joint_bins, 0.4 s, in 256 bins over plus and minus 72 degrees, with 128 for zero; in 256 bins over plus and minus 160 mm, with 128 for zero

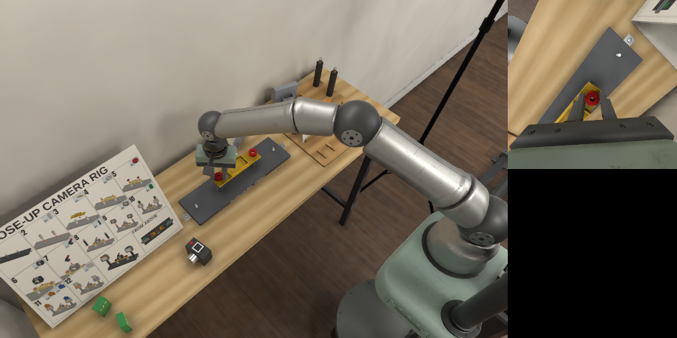R joints -24 57 6 60 -5 63 -105, 643 306 89, 0 0 -100, 71 70 0, 26. Torso joints 578. Base. Camera 85 679 1060, 42 -39 -82, -67 -74 1

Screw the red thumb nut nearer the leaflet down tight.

119 128 109 128 146 128 203 30 128 128 128 128
